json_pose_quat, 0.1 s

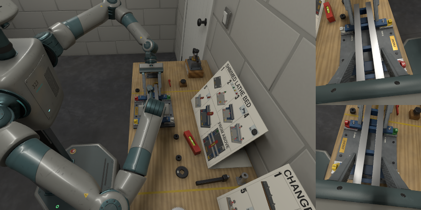R 562 15 76, 0 65 -76, 100 0 0, 68. L 563 143 74, 0 -71 -70, -100 0 0, 68. Base. Camera 545 -615 769, 4 70 -72, 100 -6 0
{"right": {"position": [0.562, 0.015, 0.076], "rotation": [0.244, -0.665, -0.662, -0.246], "gripper": 0.068}, "left": {"position": [0.563, 0.143, 0.074], "rotation": [0.272, 0.652, -0.654, 0.271], "gripper": 0.068}, "base": [0.000, 0.000, 0.000]}

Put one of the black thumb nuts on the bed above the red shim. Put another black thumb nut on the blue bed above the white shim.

{"right": {"position": [0.562, 0.014, 0.075], "rotation": [0.244, -0.665, -0.663, -0.244]}, "left": {"position": [0.563, 0.142, 0.074], "rotation": [0.273, 0.652, -0.654, 0.270], "gripper": 0.073}}
